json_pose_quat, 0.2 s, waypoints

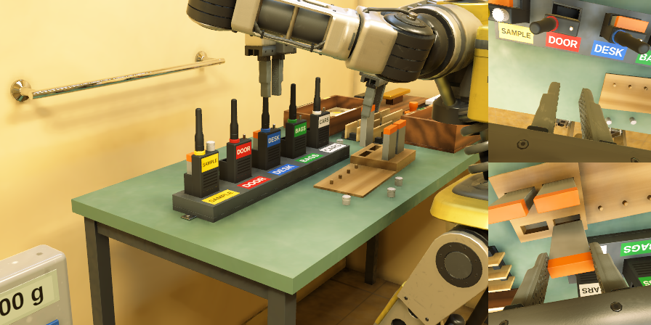R 323 -177 941, 18 2 -98, -16 99 0, 47. L 366 155 1031, -5 4 -100, 1 -100 -4, 24. Base. Camera -425 1123 1276, 63 -71 -31, -75 -67 0
{"right": {"position": [0.323, -0.177, 0.941], "rotation": [0.091, -0.078, 0.993, 0.005], "gripper": 0.047}, "left": {"position": [0.366, 0.155, 1.031], "rotation": [0.022, -0.999, -0.003, 0.025], "gripper": 0.024}, "base": [0.000, 0.000, 0.000]}

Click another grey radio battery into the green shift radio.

{"right": {"position": [0.328, -0.162, 0.962], "rotation": [0.078, -0.195, 0.978, -0.002], "gripper": 0.037}, "left": {"position": [0.332, 0.126, 1.001], "rotation": [0.042, -0.974, -0.220, 0.035]}}
